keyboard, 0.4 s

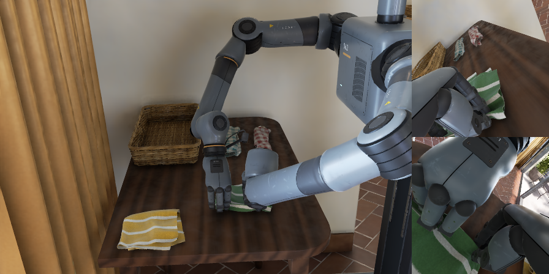R 22 628 973, -1 99 10, 3 10 -99, 0, tips 16 37 123, 24 52 125, 6 54 125, -13 48 121. L 117 626 975, -3 99 11, 3 11 -99, 0, tips 17 -32 123, 23 -47 124, 6 -46 124, -13 -48 121. Base. Camera 648, -2 40 92, 100 4 0

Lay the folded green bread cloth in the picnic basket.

R> r5 w2 L> r5 w2 thumb 0 0 -1
